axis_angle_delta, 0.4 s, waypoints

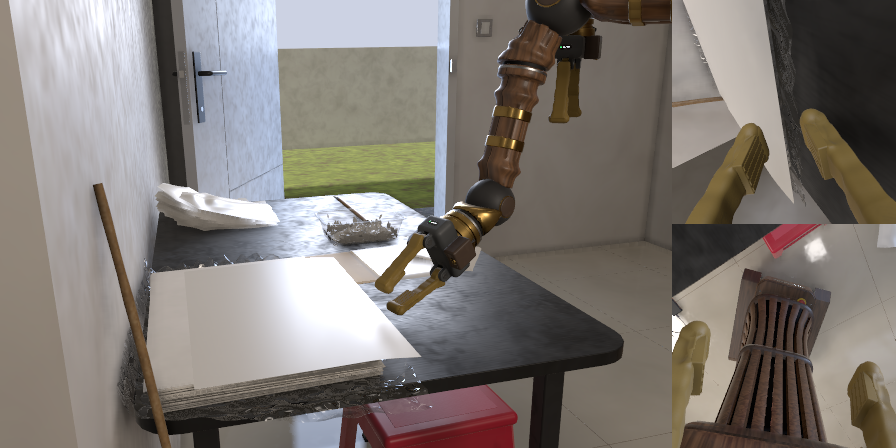R 361 50 261, 0 0 -100, 0 -100 0, 100. L 505 412 40, 39 78 -49, -21 -44 -87, 26. Camera 176 1110 345, 50 -83 -26, -86 -51 -2

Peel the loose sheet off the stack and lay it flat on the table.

right position: 0.0 0.0 0.0; rotation: 0.42 -0.90 -0.12 0.1
left position: 2.5 2.1 -0.1; rotation: -0.64 0.33 0.69 0.1
